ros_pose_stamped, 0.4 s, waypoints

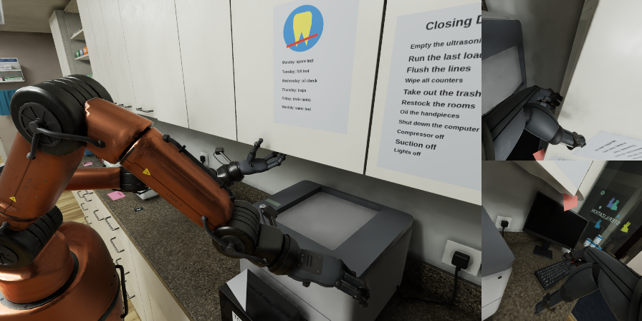R 443 -624 342, 45 -6 -89, 37 -90 25, 81, tips 13 -10 103, 18 89 104, 3 90 105, -11 90 102. L 625 -302 506, 27 -55 79, -87 21 44, 70, tips 13 2 104, 18 -81 105, 3 -81 105, -10 -81 102. Camera 92 -804 717, 60 73 -33, 76 -65 -4
right_pose: {position: {x: 0.4434, y: -0.6240, z: 0.3419}, orientation: {x: 0.948, y: 0.214, z: 0.220, w: 0.080}}
right_gripper: {position: 0.0806}
right_thumb: {thumb_x: 0.0125, thumb_y: -0.0104, thumb_z: 0.1033}
right_index: {index_x: 0.0178, index_y: 0.0890, index_z: 0.1043}
right_middle: {middle_x: 0.0033, middle_y: 0.0896, middle_z: 0.1053}
right_ring: {ring_x: -0.0106, ring_y: 0.0899, ring_z: 0.1022}
left_pose: {position: {x: 0.6248, y: -0.3022, z: 0.5059}, orientation: {x: 0.320, y: -0.050, z: 0.540, w: 0.777}}
left_gripper: {position: 0.0698}
left_thumb: {thumb_x: 0.0127, thumb_y: 0.0018, thumb_z: 0.1044}
left_index: {index_x: 0.0177, index_y: -0.0806, index_z: 0.1050}
left_middle: {middle_x: 0.0034, middle_y: -0.0805, middle_z: 0.1052}
left_ring: {ring_x: -0.0105, ring_y: -0.0814, ring_z: 0.1021}

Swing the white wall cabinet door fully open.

right_pose: {position: {x: 0.4434, y: -0.6239, z: 0.3420}, orientation: {x: 0.948, y: 0.214, z: 0.220, w: 0.080}}
left_pose: {position: {x: 0.6262, y: -0.3023, z: 0.5154}, orientation: {x: 0.320, y: -0.050, z: 0.540, w: 0.777}}
left_gripper: {position: 0.0699}
left_thumb: {thumb_x: 0.0128, thumb_y: 0.0022, thumb_z: 0.1044}
left_index: {index_x: 0.0176, index_y: -0.0813, index_z: 0.1050}
left_middle: {middle_x: 0.0034, middle_y: -0.0807, middle_z: 0.1052}
left_ring: {ring_x: -0.0105, ring_y: -0.0812, ring_z: 0.1022}
